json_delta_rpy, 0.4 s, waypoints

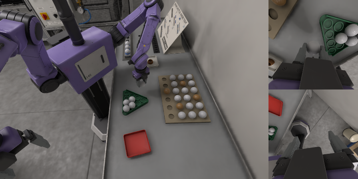R 407 -421 1224, 0 0 -100, 0 -100 0, 94. L 348 163 974, 1 2 -100, -24 -97 -2, 41. Base. Camera 704 -244 1623, -44 41 -80, 74 67 -7

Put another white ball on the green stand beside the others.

{"right": {"position": {"x": -0.2, "y": -0.4, "z": 0.2}, "rotation": {"roll": 0.1, "pitch": 0.0, "yaw": 0.0}}, "left": {"position": {"x": -34.7, "y": -100.6, "z": -7.5}, "rotation": {"roll": -0.9, "pitch": 0.2, "yaw": -1.9}, "grip": 0.33}, "base": {"forward": 0.5, "left": 0.0, "turn_left": 0.0}}
